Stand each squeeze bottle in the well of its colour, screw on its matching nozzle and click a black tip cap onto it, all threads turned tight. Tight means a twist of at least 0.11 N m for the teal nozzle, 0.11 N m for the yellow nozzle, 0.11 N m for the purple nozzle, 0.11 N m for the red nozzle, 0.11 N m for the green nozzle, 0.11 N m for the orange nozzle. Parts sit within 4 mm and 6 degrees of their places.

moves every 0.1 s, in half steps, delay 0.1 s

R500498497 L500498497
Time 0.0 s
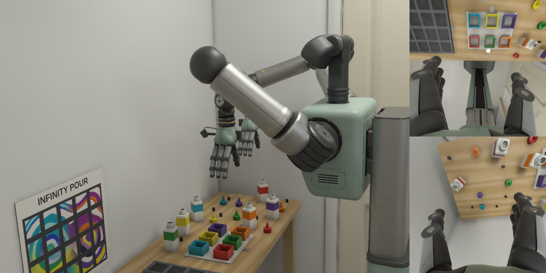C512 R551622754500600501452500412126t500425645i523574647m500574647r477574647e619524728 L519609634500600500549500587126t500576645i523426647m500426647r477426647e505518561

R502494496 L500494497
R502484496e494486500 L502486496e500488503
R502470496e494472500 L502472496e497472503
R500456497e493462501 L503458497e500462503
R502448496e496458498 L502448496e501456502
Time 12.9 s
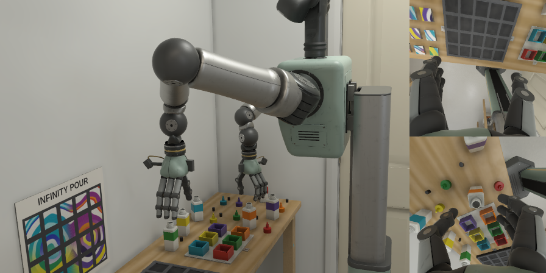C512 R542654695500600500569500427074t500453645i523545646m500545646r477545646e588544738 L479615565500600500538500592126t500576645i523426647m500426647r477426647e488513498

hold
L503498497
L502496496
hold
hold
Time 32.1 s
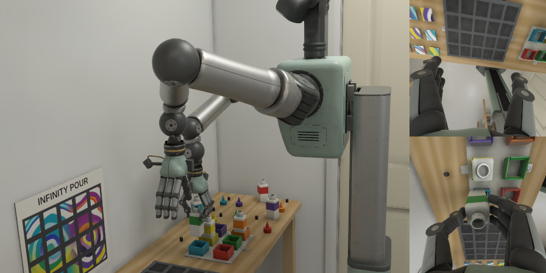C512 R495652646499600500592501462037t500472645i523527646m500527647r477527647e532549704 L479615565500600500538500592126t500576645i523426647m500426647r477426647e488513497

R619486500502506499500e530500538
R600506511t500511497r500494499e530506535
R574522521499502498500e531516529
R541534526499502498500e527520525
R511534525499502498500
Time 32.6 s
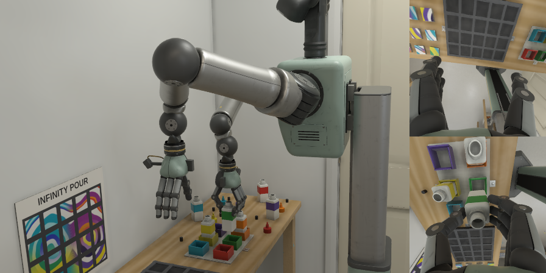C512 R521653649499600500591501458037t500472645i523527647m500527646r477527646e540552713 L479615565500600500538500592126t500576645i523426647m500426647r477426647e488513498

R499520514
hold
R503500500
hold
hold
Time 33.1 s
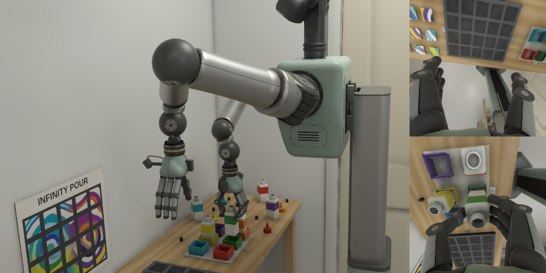C512 R521657651500600500590500457037t500472645i523527647m500527646r477527646e541553714 L479615565500600500538500592126t500576645i523426647m500426647r477426647e488513498

R503498500
hold
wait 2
R502504499
R502510499
R502516499502500499500
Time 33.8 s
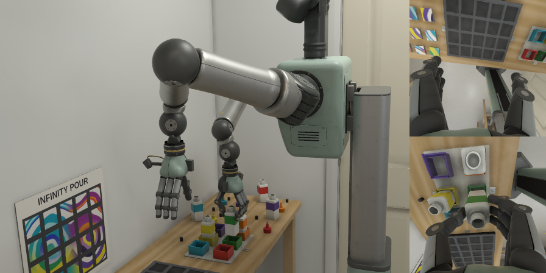C512 R520657651500600500590500457037t500472645i523527647m500527646r477527646e541554714 L479615565500600500538500592126t500576645i523426647m500426647r477426647e488513498

R500518500
R501522502
R503526500
R503532500
R503534500
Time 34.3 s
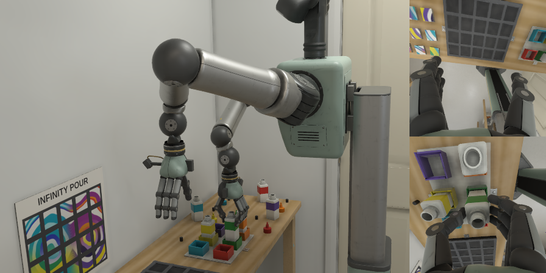C512 R520664651501600500590500457037t500472645i523527647m500527646r477527646e541559712 L479615565500600500538500592126t500576645i523426647m500426647r477426647e488513498

R503528500
R503516500
R501506502
hold
hold
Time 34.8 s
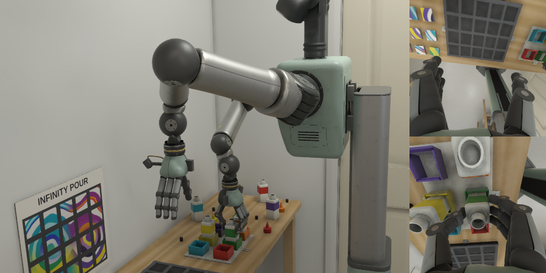C512 R520670651501600500590500457037t500472645i523527647m500527646r477527646e541561711 L479615565500600500538500592126t500576645i523426647m500426647r477426647e488513498

hold
R503500500500502500500t500508498i500495499m500495499r500496499
Rt500503500i500498500m500498500r500499500
R503498500t500499500i500501500m500501500r500501500
R503498500500498500500
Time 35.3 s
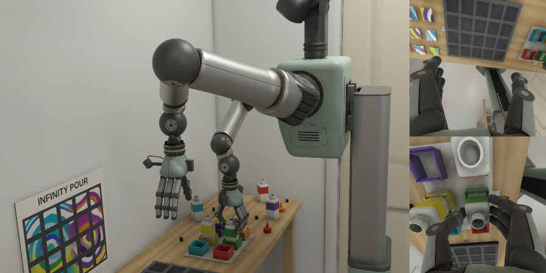C512 R520669651501600500590500457039t500471645i523527647m500528647r477528647e541561711 L479615565500600500538500592126t500576645i523426647m500426647r477426647e488513498

Rt500499500i500501500m500501500r500501500
Ri500501500m500501500r500501500
R503494500t500497500i500503500m500503500r500503500
R501488502t500492500i500507500m500507500r500506500
R501472502t500489500i500510500m500510500r500509500
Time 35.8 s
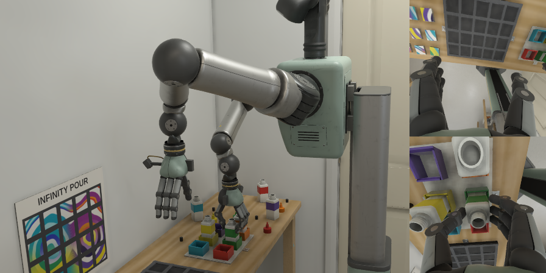C512 R520668651501600500591500457045t500468645i523531647m500531646r477531647e541561711 L479615565500600500538500592126t500576645i523426647m500426647r477426647e488513498

R501454504t500488500i500511500m500512500r500511500
R496444514501502502500t500488500i500512500m500512500r500512500
R488442529500506500500t500491500r500510500
R475444556500514500500r500506500e529452536
R466450580500522500500e540450542
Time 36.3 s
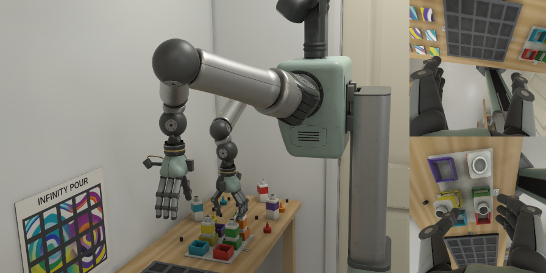C512 R517654658500600501588500453073t500454645i523545647m500545647r477545647e544551717 L479615564500600500538500592126t500576645i523426647m500426647r477426647e488513498

R459462596500530500500t500498500
R456472605500534500500
R453482607500538500500
R453490607500540500500
R453498604501540502500
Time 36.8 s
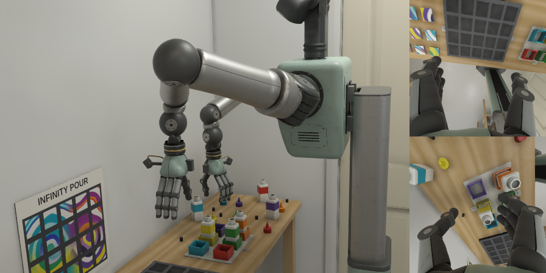C512 R505648685501600500568499427075t500453645i523545647m500546647r477546647e556545726 L479614565500600500538500592126t500576645i523426647m500426647r477426647e488513497

R453504607501540502500
R453512607500538500500
R454518603500534500500e486504491
R460524591501528502500e478512487
R466526574501520502500e476518484
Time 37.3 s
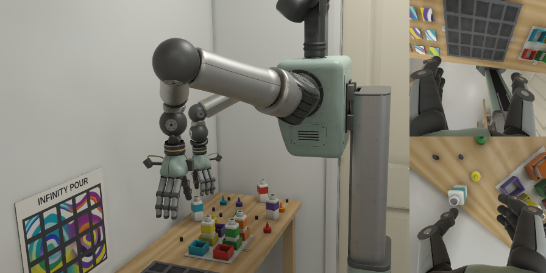C512 R491652713500600499541499409075t500453645i523545647m500546647r477546647e556546726 L479614565500600500538500592126t500576645i523426647m500426647r477426647e488512498

R476524555501514502500
R483516538
R494510518501502502500
hold
R502498499
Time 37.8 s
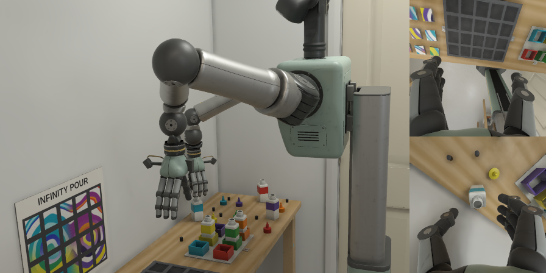C512 R487656722500600500535500406075t500453645i523545647m500546647r477546647e553549724 L479615565500600500538500592126t500576645i523426647m500426647r477426647e488513497

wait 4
R502498499
hold
R502498499
hold
hold
R503516497t500503500i500497500m500496500r500497500
R503534497500498500500t500507500i500493500m500493500r500493500
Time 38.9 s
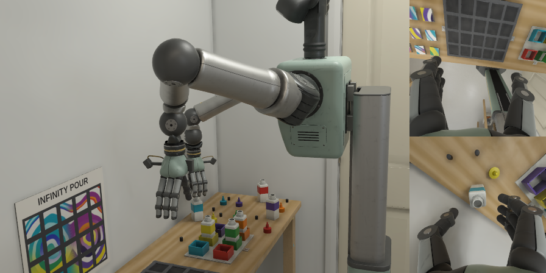C512 R487656722499600500535500406075t500453645i523545647m500546647r477546647e553550724 L479615565500600500538500592126t500576645i523426647m500426647r477426647e488513497

R506546498t500510500i500490500m500490500r500490500
R504546499500498500500t500511500i500489500m500489500r500488500
R504538499t500511500i500488500m500488500r500488500
R502528499t500512500i500488500m500488500r500488500
R503522497t500502500i500498500m500499500r500499500
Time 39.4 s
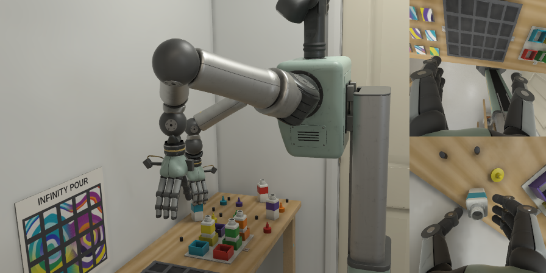C512 R487668722500600500536500407050t500465645i523532647m500532647r477532647e550557721 L479615565500600500538500592126t500576645i523426647m500426647r477426647e488513497

R504516499t500510498i500495499m500495499r500495499
R503508500t500502500i500497500m500498500r500498500
Rt500505500i500496500m500495500r500495500
Rt500506498i500496499m500497499r500497499
Rt500514496i500494498m500495498r500495498
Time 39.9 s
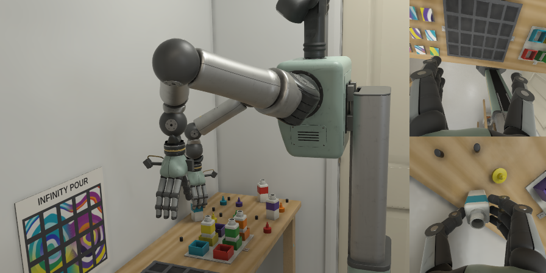C512 R487671722500600500536500407039t500470645i523527647m500527647r477527647e550558720 L479614565500600500538500592126t500576645i523426647m500426647r477426647e488513497

Rt500516495i500493498m500494498r500494498
Rt500513496
Rt500514496i500492498m500493499r500493499
hold
R503494497t500513497
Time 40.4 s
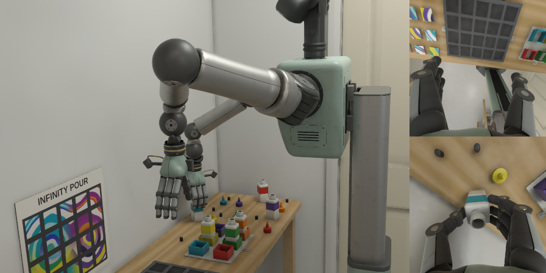C512 R487671722500600500536500407037t500472644i523527646m500527646r477526646e550558720 L479615565500600500538500592126t500576645i523426647m500426647r477426647e488513497

R502478490
R503458479500498500500
R503444452500490500500
R504438425500484500500t500512497r500494499
R507436404502480499500i500493499m500494499e486464496
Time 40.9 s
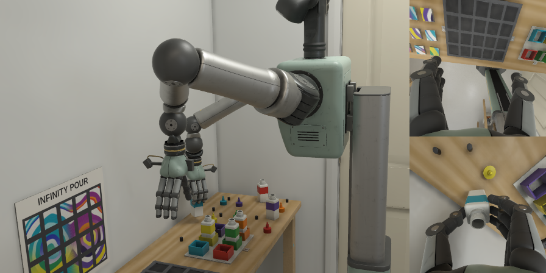C512 R488660712500600500542500409037t500472645i523527646m500527646r477526646e552552723 L479614565500600500538500592126t500576645i523426647m500426647r477426647e488513497

R505436393502474499500t500511497e480462489
R502438387500470500500e471468482
R504442385499468498500e469474477
R507448386499466498500e457476469
R507456383499464498500r500495499
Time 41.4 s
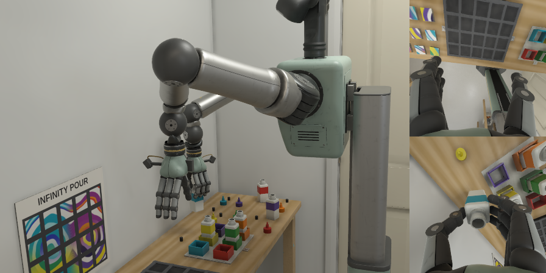C512 R489644682500600500566500424037t500472645i523527647m500527646r477526647e545543718 L479615565500600500538500592126t500576645i523426647m500426647r477426647e488512498

R506466381500466500500
R506476376500468500500e440474440
R506500378499470498500e437482427
R505524387499472498500e441508426
R506554418499476498500e458534439
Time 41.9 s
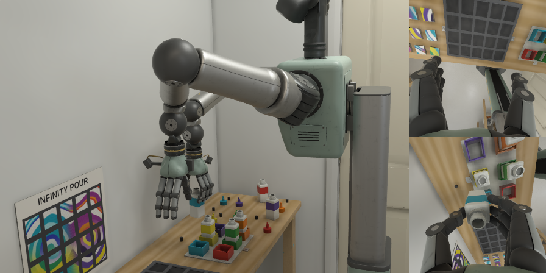C512 R489642650501600501585500447037t500472645i523527647m500527646r477526647e530540702 L479615564500600500538500592126t500576645i523426647m500426647r477426647e488512498

R505572445498482501500
R505568475498488501500e486556472
R505550493498494501500t500510498
R504526499
hold
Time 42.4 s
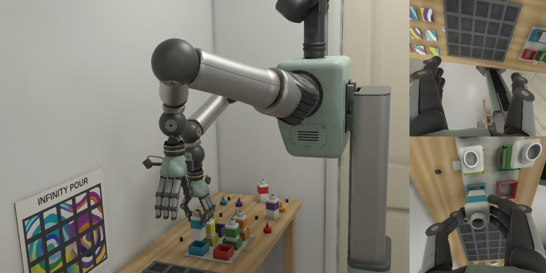C512 R490657642501600500590500456037t500472645i523527647m500527646r477526647e526550695 L479615565500600500538500592126t500576645i523426647m500426647r477426647e488512498

hold
Ri500494498m500495499
hold
hold
Rt500510497i500495499
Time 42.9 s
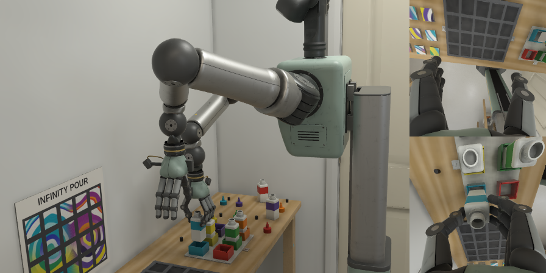C512 R490657642500600500590500456037t500472645i523526646m500527646r477526647e526550695 L479615564500600500538500592126t500576645i523426647m500426647r477426647e488512498

hold
hold
hold
hold
R503498503
hold
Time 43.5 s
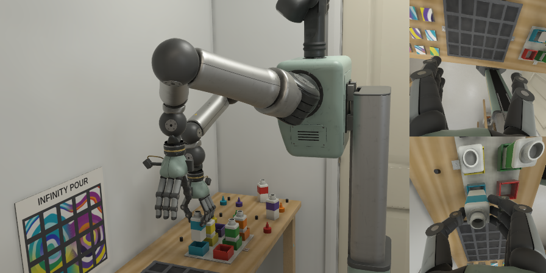C512 R490657642500600500590500456037t500472645i523527647m500527646r477526647e526550695 L479615565500600500538500592126t500576645i523426647m500426647r477426647e488512498

R504498502
hold
hold
R501504502500498500500
R501510502
R501516502
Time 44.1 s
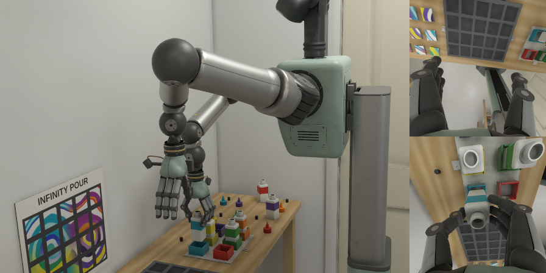C512 R490658642500600500590500457037t500472645i523527647m500527646r477526647e526551695 L479615565500600500538500592126t500576645i523426647m500426647r477426647e488512498

R503520503
R503524503
R503526500
R503532500
R504534502
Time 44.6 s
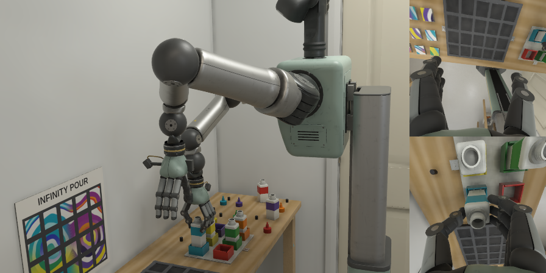C512 R490665642501600500590500457037t500472645i523527647m500527646r477526647e526556693 L479615565500600500538500592126t500576645i523426647m500426647r477426647e488512498

R501524502
R503516500
hold
hold
hold
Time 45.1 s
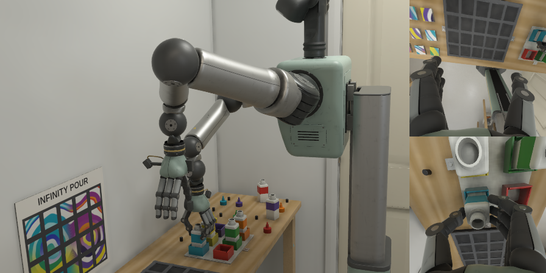C512 R490670642500600500590500457037t500472645i523527647m500527646r477526647e526558692 L479615565500600500538500592126t500576645i523426647m500426647r477426647e488512498

R503500503500502500500t500508498i500495499m500496499r500496499
Rt500503500i500498500m500499500r500499500
Rt500499500i500501500m500501500r500501500
R503498500
R503498500500498500500t500499500i500501500m500501500r500501500
Rt500499500i500501500m500501500r500501500
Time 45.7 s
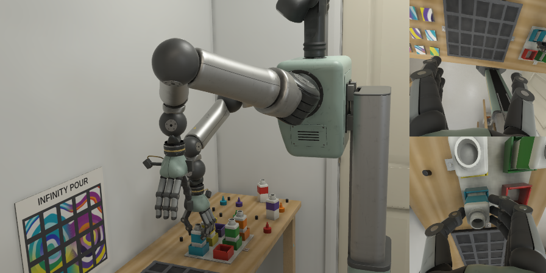C512 R490670642501600500590499456041t500470645i523528647m500528647r477528647e526558692 L479615565500600500538500592126t500576645i523426647m500426647r477426647e488512498

R503494503t500497500i500503500m500503500r500503500
R504488502t500493500i500507500m500507500r500507500
R504470502t500490500i500510500m500510500r500510500
R505454503t500488500i500512500m500512500r500512500
R515448514t500487500i500512500m500512500r500512500
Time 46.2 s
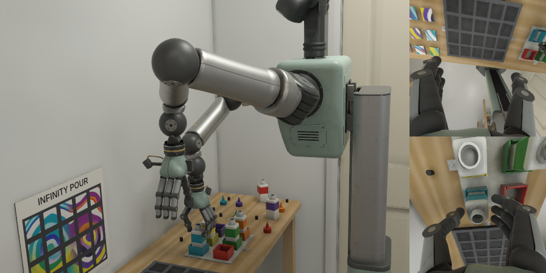C512 R490664642501600500590500457058t500462645i523537647m500537647r477537647e526555694 L479615565500600500538500592126t500576645i523426647m500426647r477426647e488512498

R529452528500502500500i500509500r500509500
R551458546500504500500r500506500
R568464566500504500500e547472570
R580472577500504500500e561474577
R586476581500506500500e574478579
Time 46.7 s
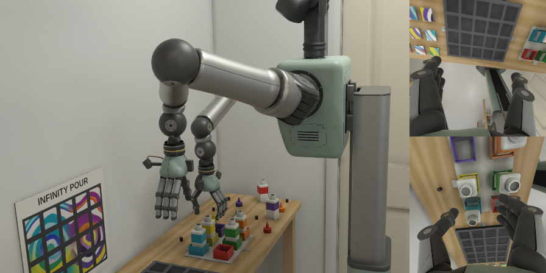C512 R504653656500600500589500454075t500453645i523545647m500545647r477546647e538547711 L479615565500600500538500592126t500576645i523426647m500426647r477426647e488512498

R588482583500508500500e585480580
R589486584500508500500
R589488584500508500500
R589492584500508500500
R591498583502508499500
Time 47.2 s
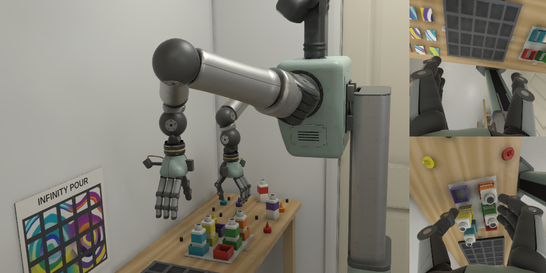C512 R528650679499600500585500447075t500453645i523546647m500545647r477546647e566543731 L479614565500600500538500592126t500576645i523426647m500426647r477426647e488513497

R589500581502508499500e622492543
R588502583500508500500
R588504583500508500500
R588508583500508500500
R588512583502508499500
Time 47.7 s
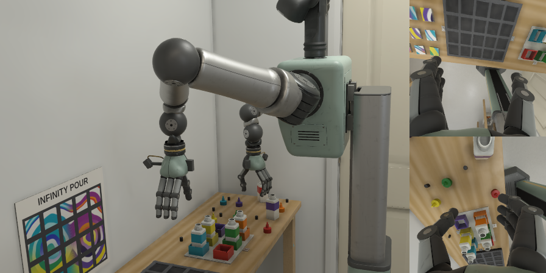C512 R552651702500600500581500441075t500453645i523546647m500545647r477546647e604543739 L479615565500600500538500592126t500576645i523426647m500426647r477426647e488513498

R580516574502506499500
R569518564500504500500
R552518548500502500500
R535514531
R517508514502502499500
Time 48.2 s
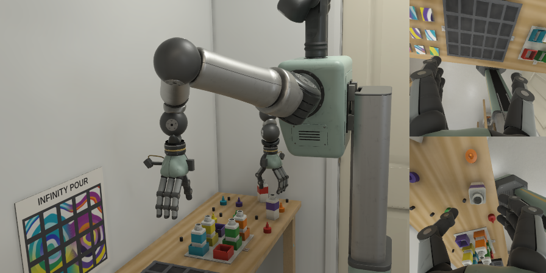C512 R568656718500600499579500439075t500453645i523546647m500545647r477546647e628545735 L479614565500600500538500592126t500576645i523426647m500426647r477426647e488513498

hold
hold
R502498499
R502498499
hold
hold
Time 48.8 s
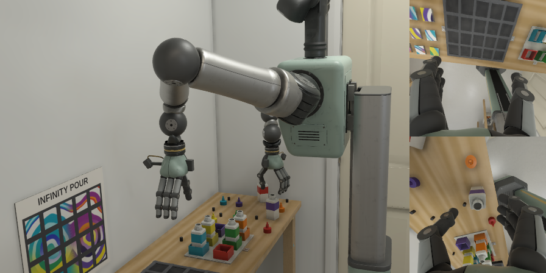C512 R568656718500600500578500438075t500453645i523546647m500545647r477546647e628545735 L479614565500600500538500592126t500576645i523426647m500426647r477426647e488512498

hold
hold
hold
R499498496
hold
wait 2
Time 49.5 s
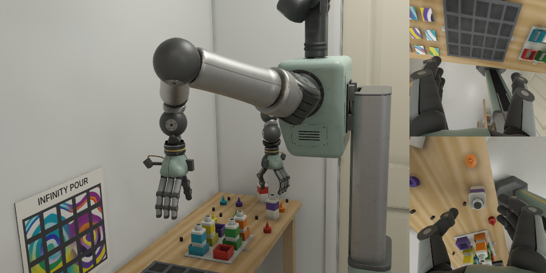C512 R568656718500600500578500438075t500453645i523546647m500545647r477546647e628545735 L479614565500600500538500592126t500576645i523426647m500426647r477426647e488512498

R500516497t500504500i500497500m500496500r500497500
R499534496t500507500i500493500m500493500r500493500
R499544496t500510500i500490500m500490500r500490500
R500546494t500512500i500489500m500489500r500489500
R502538496t500512500i500488500m500488500r500488500
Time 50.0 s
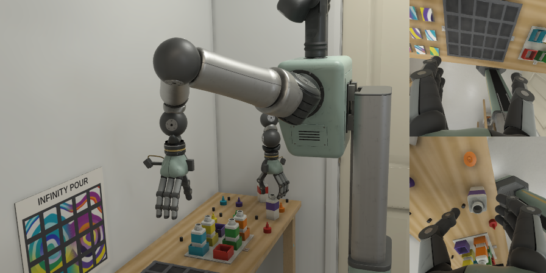C512 R567664717501600500578500438062t500459645i523539647m500538647r477539647e622546737 L479614565500600500538500592126t500576645i523426647m500426647r477426647e488512498

R503530497t500512500i500488500m500488500r500488500
R502522499t500502500i500498500m500499500r500499500
R500516497t500510498i500495499m500495499r500495499
Rt500502500m500498500r500497500
R502500499i500499500m500499500r500498500
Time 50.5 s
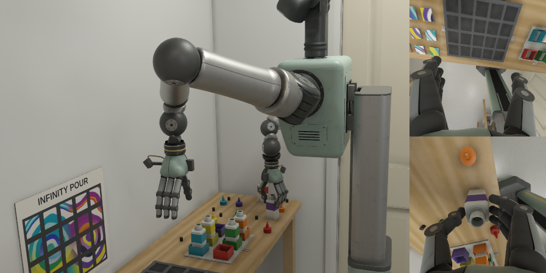C512 R567671717500600500578500438040t500470645i523528647m500528646r477529647e618548737 L479614565500600500538500592126t500576645i523426647m500426647r477426647e488512498

Rt500506498i500496499m500496499r500497499
Rt500514496i500493498m500493498r500494498
Rt500517495i500491498m500492498r500493498
Rt500515496
Rm500491498r500493499
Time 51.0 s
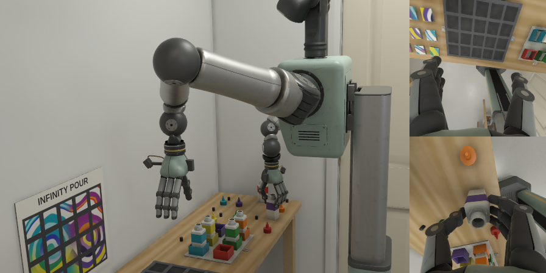C512 R568671717500600500578500438037t500473644i523527646m500527646r477526646e618548737 L479614565500600500538500592126t500576645i523426647m500426647r477426647e488512498

Rr500494499
R500496497t500510498i500493499m500493499r500496500
R493478492t500508498i500495499m500494499r500498499
R481458487501498502500
R457448471501496502500t500508498r500498499
R431448454500494500500t500507498
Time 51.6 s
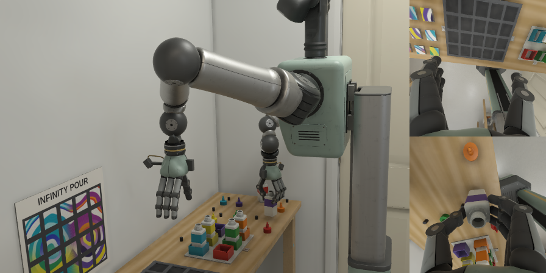C512 R563664714500600500579501439037t500472645i523527646m500528646r477526646e617547737 L479614565500600500538500592126t500576645i523426647m500426647r477426647e488512498

R408452442500492500500
R400460436499490498500
R393466431500488500500t500508498
R392474430500488500500
R394484430500488500500
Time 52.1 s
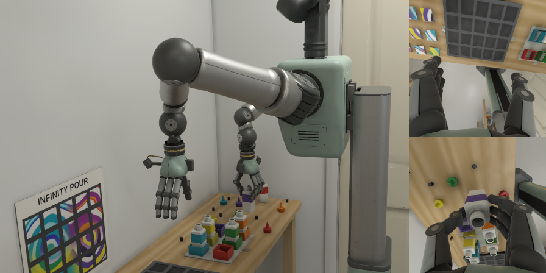C512 R535654697500600500585500447038t500472645i523527646m500527646r477526646e585546737 L479615565500600500538500592126t500576645i523426647m500426647r477426647e488512498

R394490430500488500500
R404502435500490500500
R413510443500492500500
R434516457
R457518471500498503500
